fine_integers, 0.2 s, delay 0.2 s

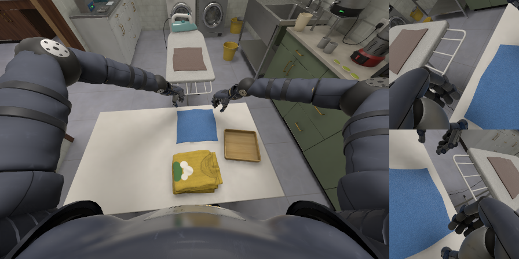R 611 -133 150, -1 -2 -100, 75 66 -2, 29, tips 15 26 124, 21 69 125, 4 70 125, -12 71 122, -28 73 109. L 659 92 143, 0 1 -100, -88 48 1, 33, tips 15 -23 124, 21 -70 125, 4 -71 125, -12 -71 122, -28 -74 109. Base. Head 0 57. Camera 120 0 692, 54 0 -84, 0 -100 0
61102,-13315,15021,12865,28632,-328,2861,1535,2588,12384,2076,6874,12508,435,7024,12502,-1222,7146,12171,-2776,7321,10931,65851,9195,14253,-16001,27023,128,3254,1514,-2286,12408,2146,-7002,12533,445,-7078,12529,-1235,-7097,12193,-2772,-7383,10944,0,0,0,5,9987

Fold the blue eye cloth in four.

66396,-12025,13802,15040,27516,-111,2871,1472,2649,12401,2078,6782,12527,433,7000,12475,-1222,6984,12171,-2770,7283,10931,67931,9800,13500,-17714,25866,77,2885,1512,-2555,12415,2098,-6901,12533,433,-6946,12527,-1236,-7037,12194,-2780,-7175,10946,-1,0,3,-17,9988
